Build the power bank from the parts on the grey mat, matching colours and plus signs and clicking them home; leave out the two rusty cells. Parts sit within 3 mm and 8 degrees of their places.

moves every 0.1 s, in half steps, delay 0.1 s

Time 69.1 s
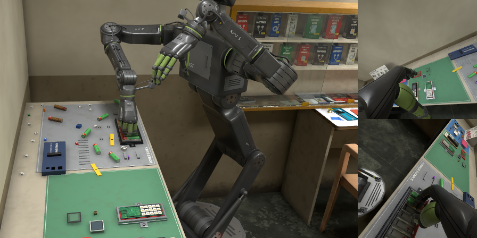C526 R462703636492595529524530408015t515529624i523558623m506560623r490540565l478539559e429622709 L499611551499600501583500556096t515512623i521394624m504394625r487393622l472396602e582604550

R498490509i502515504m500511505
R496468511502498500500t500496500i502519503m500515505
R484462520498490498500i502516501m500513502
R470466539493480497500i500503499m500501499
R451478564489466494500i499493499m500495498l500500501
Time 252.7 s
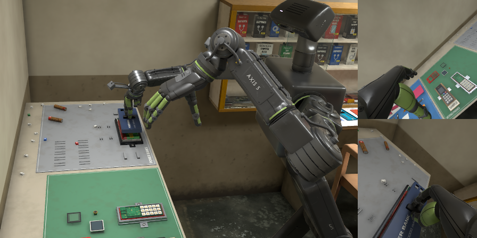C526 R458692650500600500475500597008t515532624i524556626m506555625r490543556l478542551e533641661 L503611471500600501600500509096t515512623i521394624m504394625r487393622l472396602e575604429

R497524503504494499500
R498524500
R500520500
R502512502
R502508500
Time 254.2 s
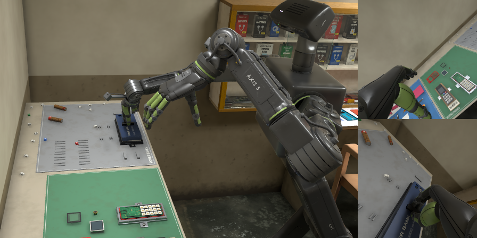C526 R456700650505600506472496596008t515532624i524555626m506555625r490543556l478542551e531644657 L503611471500600501600500509096t515512623i521394624m504394625r487393622l472396602e575604429

R502502500493500508500
R502502500497500505500i499496498
R503508497
R503514495
R505520493
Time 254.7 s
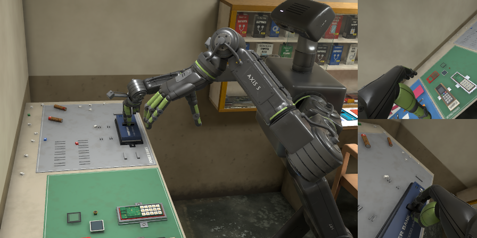C526 R457701651500600502472498596008t515532624i524556626m506555625r490543556l478542551e533644659 L503611471500600501600500509096t515512623i521394624m504394625r487393622l472396602e575604430

R504526491
R506532489t501511497i498493497m500494497
R506536489
hold
R506536490
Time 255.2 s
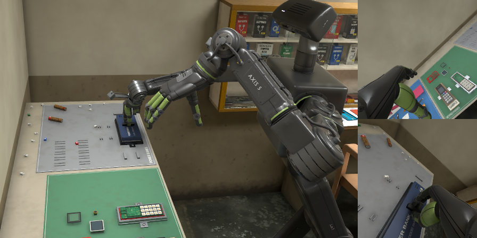C526 R457701650498600503473497596008t515534623i524558626m507557625r490543556l478542551e533645659 L504611471500600501600500509096t515512623i521394624m504394625r487393622l472396602e575604430

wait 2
R503528495t501506499i499494499m499495499
R503518497t500501500i500499500m500499500
R502508502t500499500i500502500m500502500
R501502504t500496500i500505500m500504500
R501498504t500493500i500510500m500509500r500499501l500500501
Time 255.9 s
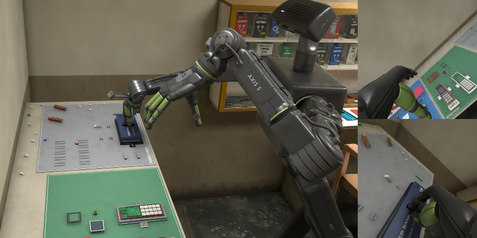C526 R457701650500600502472498596009t515533624i524558626m507558626r490543556l478542551e533645659 L503611471500600501600500509096t515512623i521394624m504394625r487393622l472396602e575604430

R503492503t501491501i500511500m500509500r500498504l500499504
R504468501t501491501i500510500l501497504
R506444501t500493501i500506500m500505500r500499506l500499504
R526440507t500495500i500506500m500507500r500499505l500500502e512472526
R548448512r500500504l501500502
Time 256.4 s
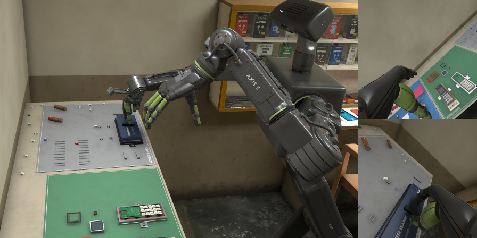C526 R457695650500600502472498596032t515522624i524571625m507568625r490541560l478539555e533642660 L503611471500600501600500509096t515512623i521394624m504394625r487393622l472396602e575604429

R570446520i500502500r500500502l501500502
R583438523r500500502
R576442520l500500502
R561456515
R534476507r500500501
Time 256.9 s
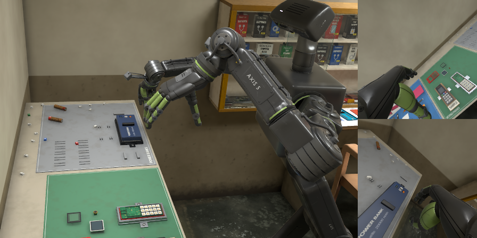C526 R474680655500600502472498596040t515519624i524574625m507574626r490540565l478540558e545636674 L503611471500600501600500509096t515512623i521394624m504394625r487393622l472396602e575604429

R511490502l501500501
hold
hold
hold
hold
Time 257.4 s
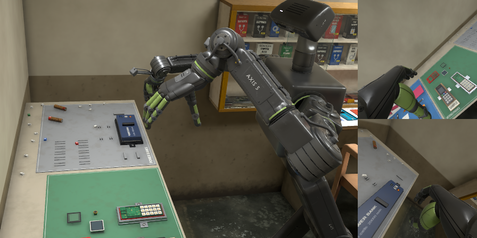C526 R478678656501600502472498596040t515519624i524574625m507574626r490540566l479539559e548634676 L503611471500600501600500509096t515512623i521394624m504394625r487393622l472396602e575604430

hold
hold
hold
hold
hold
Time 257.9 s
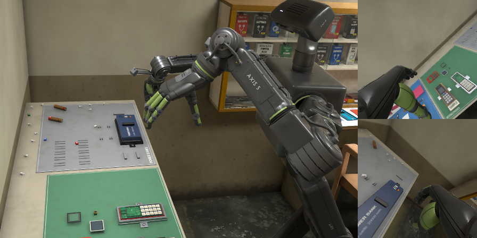C526 R478677656501600502472498596040t515519624i524574625m507574626r490540566l479540559e548634676 L503611471500600501600500509096t515512623i521394624m504394625r487393622l472396602e575604430

hold
hold
hold
hold
